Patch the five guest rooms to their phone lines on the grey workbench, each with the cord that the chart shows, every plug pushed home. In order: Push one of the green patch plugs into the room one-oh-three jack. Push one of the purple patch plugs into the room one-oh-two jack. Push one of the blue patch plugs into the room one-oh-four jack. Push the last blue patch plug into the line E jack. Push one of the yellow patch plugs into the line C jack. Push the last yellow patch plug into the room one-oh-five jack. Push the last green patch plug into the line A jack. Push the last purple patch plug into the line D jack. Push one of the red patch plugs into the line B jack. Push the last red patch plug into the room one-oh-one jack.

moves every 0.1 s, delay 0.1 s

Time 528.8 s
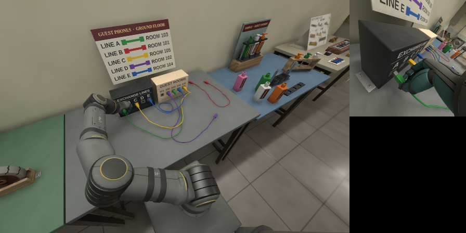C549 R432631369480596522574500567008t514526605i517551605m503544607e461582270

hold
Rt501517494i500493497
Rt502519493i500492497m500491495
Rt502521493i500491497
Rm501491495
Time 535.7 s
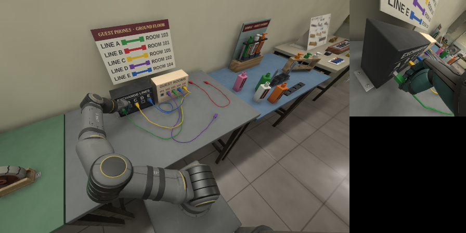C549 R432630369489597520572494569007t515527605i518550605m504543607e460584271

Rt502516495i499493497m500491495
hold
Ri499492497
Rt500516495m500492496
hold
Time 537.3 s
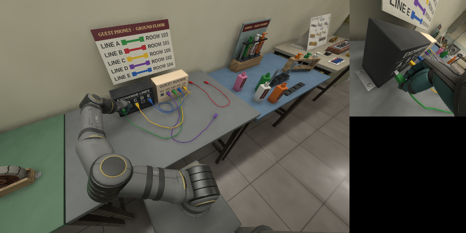C549 R431631369489597520572494569008t515526605i517551605m504543607e459585272

hold
Rm500491495
R499500502t500525490i499486495m500489494
R498499503t502537481i499478490m500485491
R497498504t504542474i499474486m501483489
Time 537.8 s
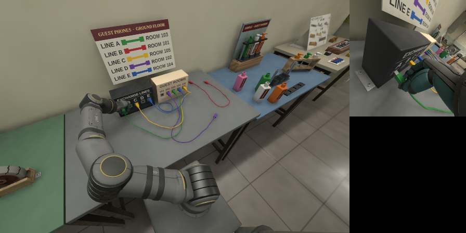C549 R431630369489597520572494569007t515527605i517550605m504543607e459585272

R496497506t504543474m501483489
R495498508
R494499510
R494500509
R494500510
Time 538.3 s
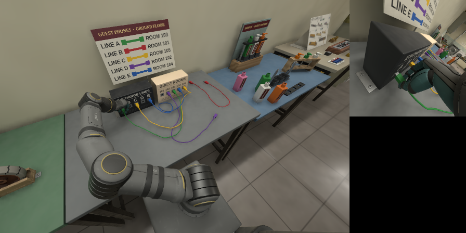C549 R430630370490597520572493569006t515527605i517550605m503542606e459585274

R494500510
hold
hold
hold
hold
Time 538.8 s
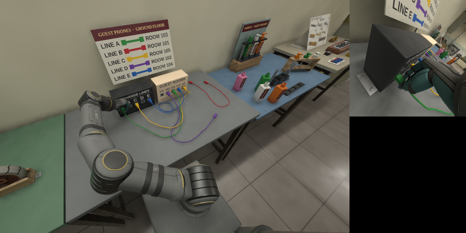C549 R429630372490598520572494569006t514527605i517549605m503542606e458586277

R498501503t502524490i500487494m501491495
R500501501t501500500i500499500m500499500
Rt500499500i500501500m500501500
R500501500t500499500i500502500m501502500
Rt500499500i500502500m500502500
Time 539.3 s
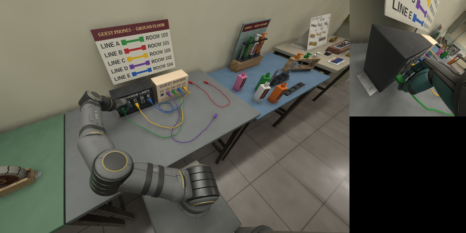C549 R430630372489597520572494569010t514524605i517551605m502543606e459586275

Rt500498500i500503500m500503500
Rt500494499i500509500m500513499
Rt499495499i501510500m501514498
Rt499499499i501507500m502517498
Ri501501501m502508500
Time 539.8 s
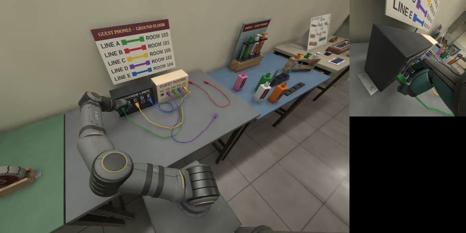C549 R430630371489597520572494569025t514520605i517560605m503555605e459586275

Ri500497500m501501501
Ri500495500m500497501
Rt500501500
hold
Rm500499500
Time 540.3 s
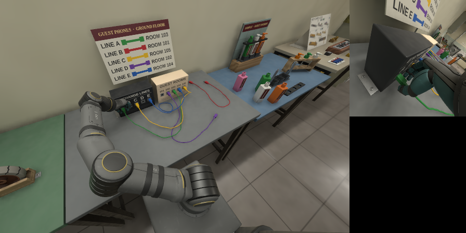C549 R430630371489597520572494569022t513522604i518557605m504557605e459586275

R502498500t500497500i500503500m500503500
R506487495499498500500i500504500
R513476489499495499500
R527471487498489498500
R541475490497483497500
R553485495496479496500
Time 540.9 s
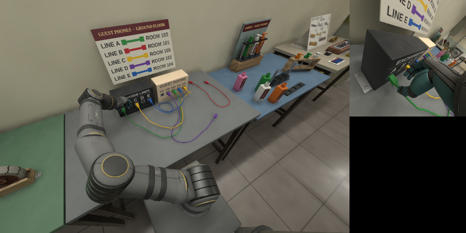C549 R434623368489598518567494574029t513519604i518560605m504560605e462581271

R558493500495477495500e538456485
R559499501495476494500e542457492
R559501503496476493500
R559502503496476493500
R559502503497476493500
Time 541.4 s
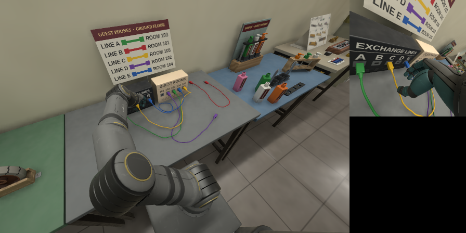C549 R458621367492599509537495593029t513519604i518560605m504560605e479562265

R559502503497475493500
R559502503498475493500
R559502502498475493500
R559503502498476493500
R559504502498476492500
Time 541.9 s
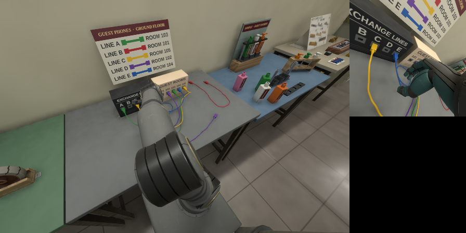C549 R481621368498600505504496600029t513519604i518560605m504560605e500551267

R559504503499476492500
R559503503500476492500
R559502502501475493500
R560501502501475493500
R560501502502475493500
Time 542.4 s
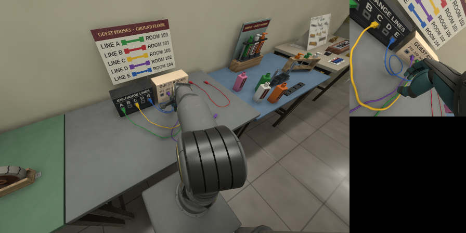C549 R501622368506600504474497597029t513519604i518560605m504560605e511549268

R560501503502475493500
R560500503503475493500
R560501502504475493500
R560500502504475493500
R559502502504475493500
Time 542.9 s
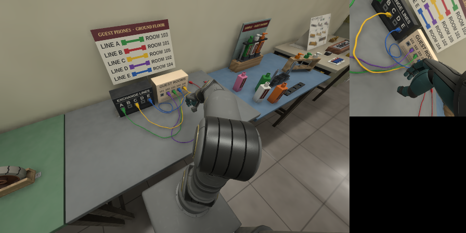C549 R525622368512599510444498583029t513519604i518560605m504560605e517548272

R559504502504475493500
R560509502505475494500
R559514501505475494500
R554520501505478495500
R546523501504481496500
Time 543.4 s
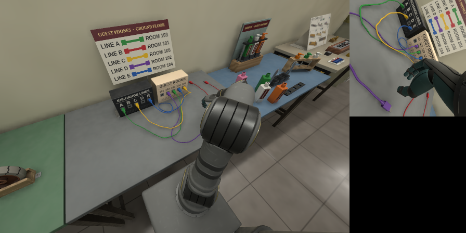C549 R548625369514597521419499559029t513519604i518560605m504560605e523550284

R531519501503487497500
hold
hold
R502501500
hold
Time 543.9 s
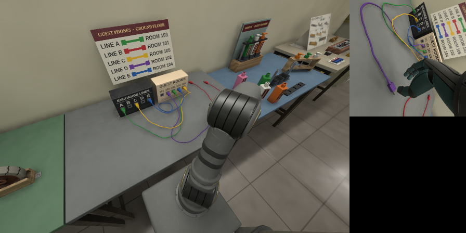C549 R558630369514596526412500547029t513519604i518560605m504560605e529553293

hold
R501512503t500502500i500498500m500498500
R502524506t500505500m500499500
R502531506500499500500t500502500m500498500e512508515
R501531505t500505499i500497499
R501527503t500499500i500499500
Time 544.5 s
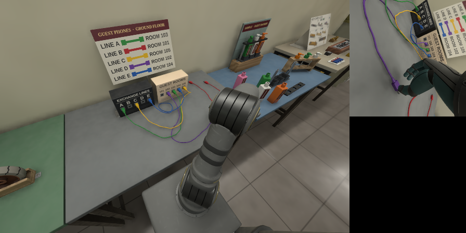C549 R559637370514596526412500547024t513522604i518559605m504559605e531554296

R500522501
R500515501
hold
hold
Rt500502500i500498500m500498500
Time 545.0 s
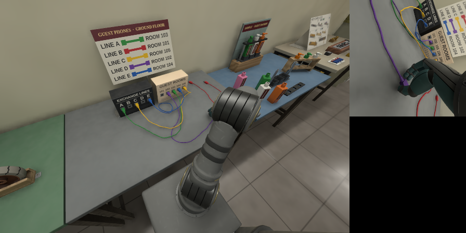C549 R559644371514595526411500546024t513521604i518557605m504558605e534556300

Rt500504500i500496500m500495500
hold
Rt500504500i500496500m500495500
Rt500503500i500495500m500495500
Rt500503500i500495500m500495500
Rt500504500i500494500m500495500
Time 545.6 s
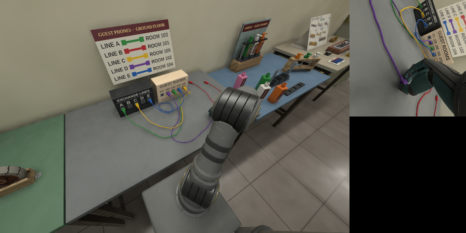C549 R559644371513595526411500546014t513526604i517555606m504551605e534556300

R501502500t499499500i500494500m499500500
Ri500493500
Ri500492499m500501499
Rt500501500i500494499m500499500
Rt501509498i500494497m501497499
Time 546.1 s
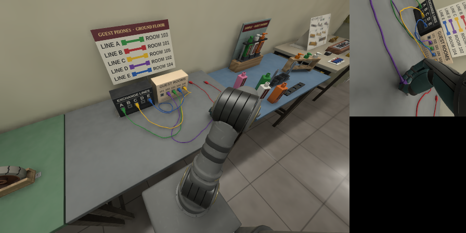C549 R559643371513595527411500546013t512524605i517550607m503551605e534556300

Rt502516495i500491496m500495498
Rt502520493i500488495m500494497
hold
Rt502517494
Rm501494498
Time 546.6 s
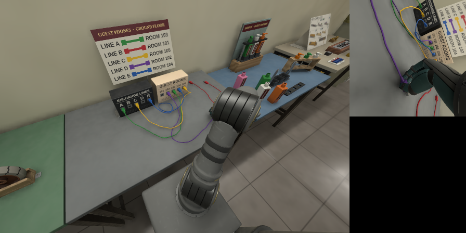C549 R559644371514595526411500547008t513528604i518548605m503549605e534556300

hold
hold
R497491500500497500500
R492479500500494500500
R482464501500488500500
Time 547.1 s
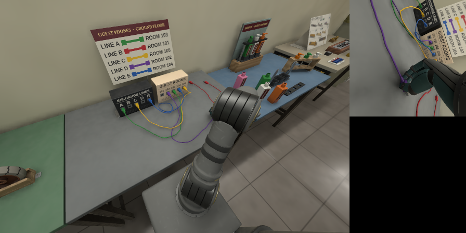C549 R558643371513596526411500545008t513527604i519548605m504549605e533556299

R471455501500484500500t501511497i498492498m500495498
R457458501499481500500
R445466501499479500500i499492497
R435479501499478500500m500496498
R430489501500478500500
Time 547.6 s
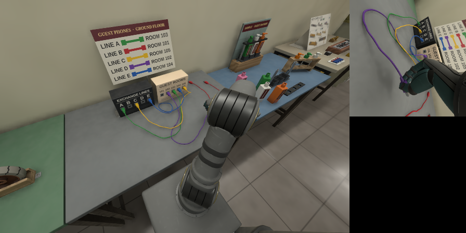C549 R544628371507596529403500524009t513527604i518548606m504549605e527552293

R427496501500478500500
R426499501500479500500t502513496i499493497
R426499502500479501500
R426500502500479501500
R426500502500479501500
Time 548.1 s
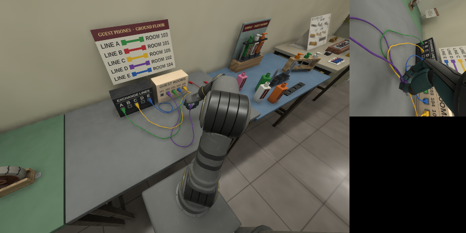C549 R518626372500596529400501498009t513527604i518548605m504549605e523552293

R425500502500479500500
R425500502500479500500
R425500501500479500500
R426500501500479501500t502514496m500496498
R427500502500479501500t502515495i499491497m500495498
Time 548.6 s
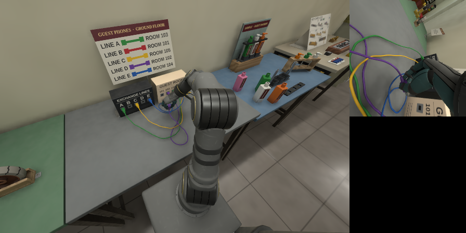C549 R486626373491596528405501467009t513527604i518548605m504549605e518554300

R431502507500480501500t502517494i499490496m500494497
R437505512500481500500i499489496
R450508519500484500500t502517494
R464511522500487500500
R479509518501492501500
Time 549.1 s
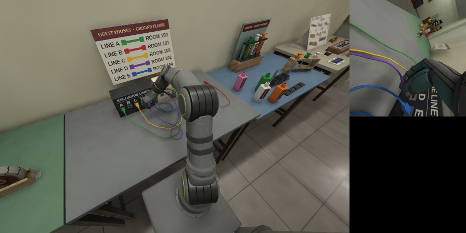C549 R461628378484596524417500444008t513528604i517548606m503549605e512562314

hold
hold
Rt501514495i500491497m501495498
Rt501512496i500492497m501496498
hold
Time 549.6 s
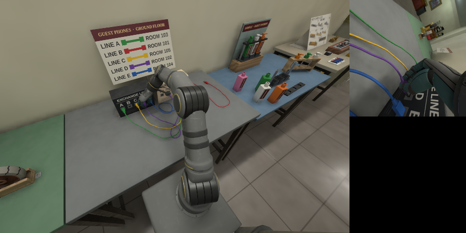C549 R457630381482595524420500440008t513527604i517549606m503549605e511565317

hold
hold
R500500500
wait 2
R499500501
hold
R498500503
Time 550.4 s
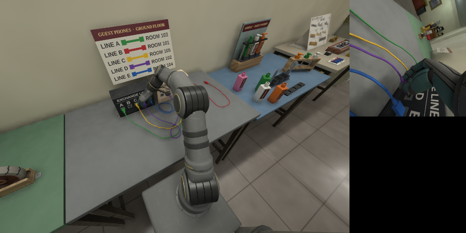C549 R457630381482595524420500440009t513527604i518548606m504549605e511565317

R498501504
R497501505
R497500505
R498499504
hold
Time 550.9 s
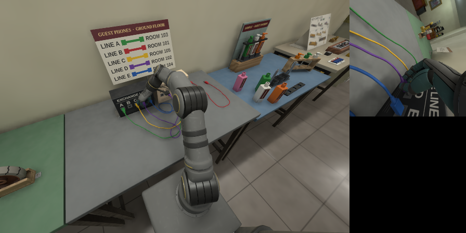C549 R456630382482595524420500440009t513527604i518549606m504549605e510567318

Rt501513496m500495498
R500500502500500500500t501514495i499491497m500494498
Rt501516494i499490496m500493497
Rt501517494i499489496
Rt502521492i499486494m500492496
R500500504t504532483i499478489m501487493
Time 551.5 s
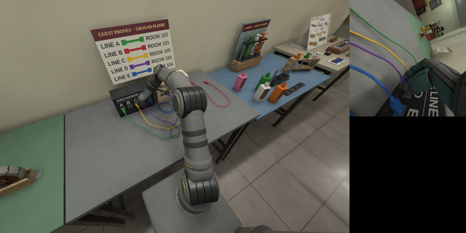C549 R456630383482596523420500440008t514528604i518549606m503549605e510567319

R501500506t505537477i498474485m501485491
R500500509t505538476i498473485m501484491
R499500511t504537477
R498500512i498472485
R497500512
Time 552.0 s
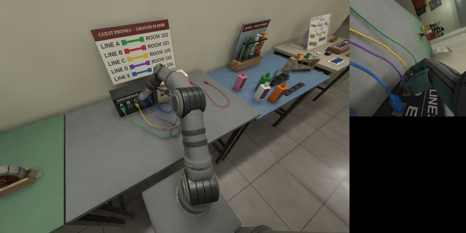C549 R456630384482596523421500439006t514530604i518549605m501549605e509568320

R497500513
R497501513i498471483m503486493
R497501513
hold
hold
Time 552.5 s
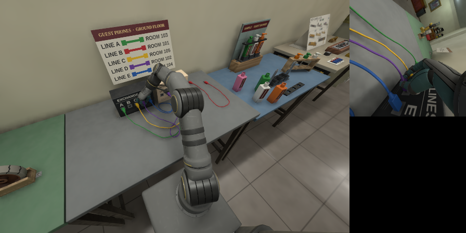C548 R455630386482596522421499439006t515530603i518549606m500549605e508570323

hold
R499500512
R500500512
R501501513
R502502510
R501502510
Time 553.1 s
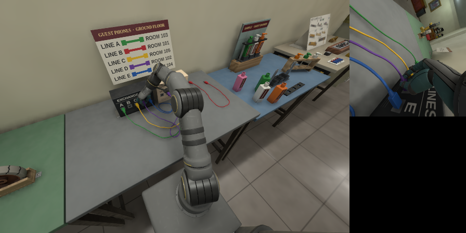C549 R455630386482596522421499439006t514530603i518549606m500549605e508571323

R500502509
R500501509
R500500509
hold
hold
R500501509
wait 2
R499501505t502520492i498484494m503492497
R499501501t501500500i500499500m500499500
Rt500499500i500501500m499501500
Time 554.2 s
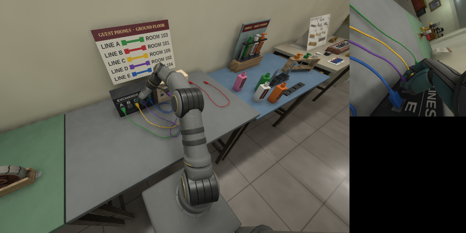C549 R456630387482596522421499439006t513530603i518549606m501550605e509571323

Rt500499500i500502500m499501500
Rt500499499m499502499
Rt500498500i500503500m500503500
Rt500494500i500508500m500506500
Ri499509499m502505500
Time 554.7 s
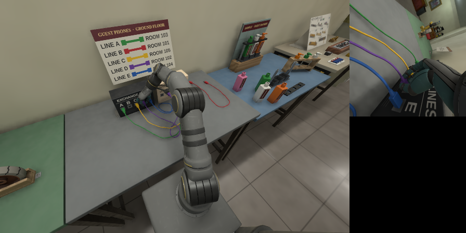C549 R456630386482596523420500440012t513527604i519551606m500553605e509569321

Rt500496501m502502500
R501498499t500498501m503501500
R506487493500503500500t500496500i500502500m501504500
R512476488499506500500t500497500m501505500
R522471488499512499500m501503500
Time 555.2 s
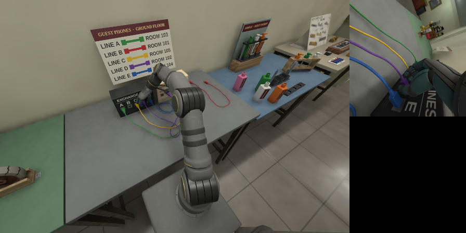C549 R456630385482596524420500440025t513521605i518560605m502558605e509569320

R531475491498518499500
R537485498497523498500
R539493503497525499500
R539497505497526499500
R540499507497526499500
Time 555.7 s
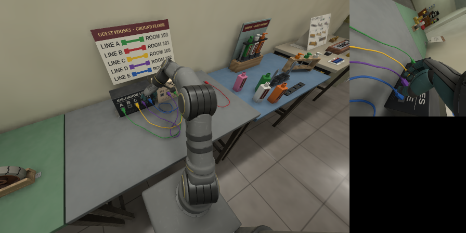C549 R467621383489596525408500460029t513519604i518560605m503561605e514560310

R540500507497526499500
R540500507497526499500
R540500507497526500500
R540500508497526500500
R540500508497526500500
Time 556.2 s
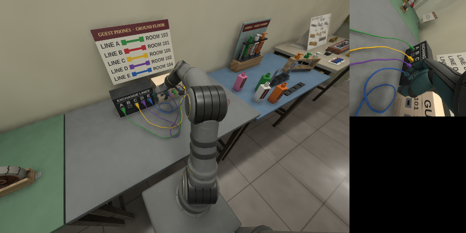C549 R485621385499597523400500498029t513519604i518560605m503561605e518555302

R540501508497526500500
R540500508497526500500
R540500508497526500500
R541500508497526501500
R540500508497526501500
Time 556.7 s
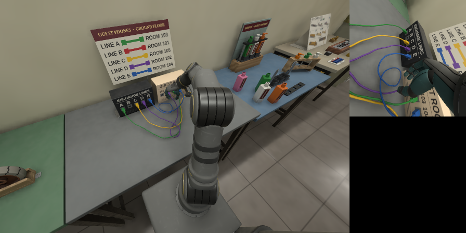C549 R499622387505598518404500530029t513519604i518560605m503561605e519554299

R540501508498526501500
R540500508498526501500
R541500508498526501500
R541500507498525502500
R541501508498525502500
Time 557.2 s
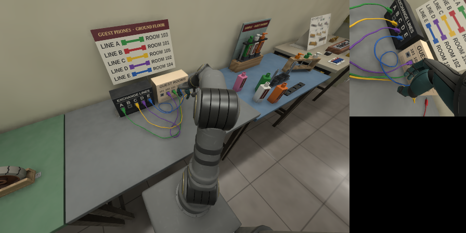C549 R516622390509599512423500564029t513519604i518560605m503561605e521553297

R540501508498526502500
R540501508498526502500
R540500508498526502500
R541500508498526502500
R541500508499526502500
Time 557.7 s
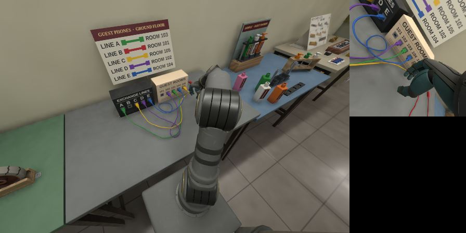C549 R532622393509599505449500586029t513519604i518560605m503561605e522553298

R541500508499526502500
R541500507499526502500
R541500507499526503500
R541500508500526503500
R541501508500526502500
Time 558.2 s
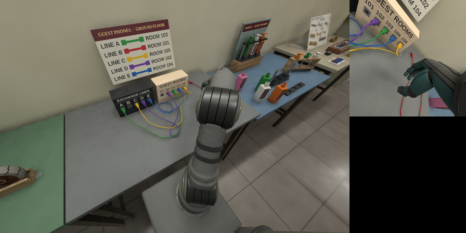C549 R548622395506600501482500598029t513519604i518560605m503561605e524555301

R541501508500526502500
R541503507500526502500
R542505508501526503500
R544510508501526502500
R546514508501525502500
